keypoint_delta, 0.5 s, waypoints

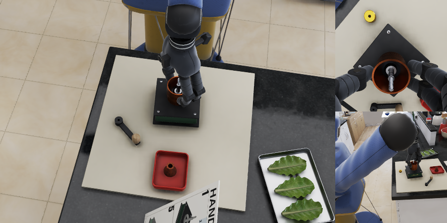R 47 1009 680, 0 100 0, 55 0 -84, 52, tips 0 -39 176, 15 36 178, -15 35 178. Camera 1122, 2 86 51, 100 -2 0

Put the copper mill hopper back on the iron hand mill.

R500501499455500444546501557t500494500i500507500m500506500
